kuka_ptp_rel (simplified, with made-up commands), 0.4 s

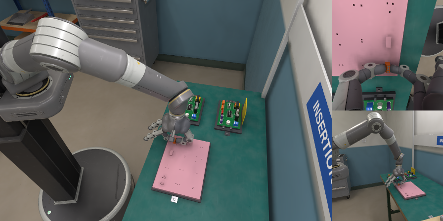R joints 44 60 41 99 142 -54 59, 589 -121 24, -5 2 -100, -93 35 6, 7, tips 0 -17 157, 30 122 159, 0 13 160, -30 123 158. Torso joints 815. Camera 539 -675 811, 2 69 -73, 100 -8 -4

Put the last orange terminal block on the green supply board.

PTP_REL {A1 0.67, A2 -1.79, A3 2.10, A4 0.56, A5 1.53, A6 -2.55, A7 -2.90}
GRIP(0.0)
